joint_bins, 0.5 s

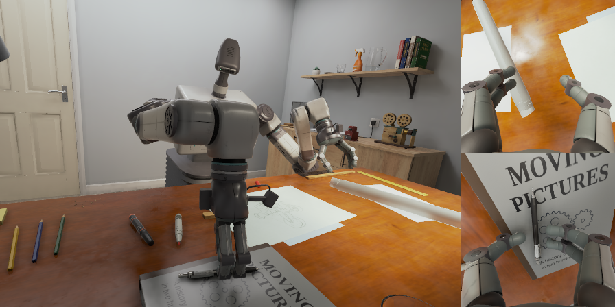R joints 110 20 -61 26 -120 88 -162, 887 -300 792, 18 -5 -98, 95 -26 19, 29, tips 0 -27 132, 12 19 130, -12 19 130. L joints 56 33 -21 136 31 -115 112, 644 269 862, 59 2 -80, -25 -95 -21, 72, tips 0 45 146, 12 -44 146, -12 -44 147. Torso joints 65. Camera 1185 -468 1062, -86 46 -22, 46 88 7

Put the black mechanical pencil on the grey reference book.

104 191 129 255 127 102 183 134 128 115 138 128 144 140 128 144 140 128 128 128 128 128 128 128 144 128 128 128 128 128 128 128 128 128 128
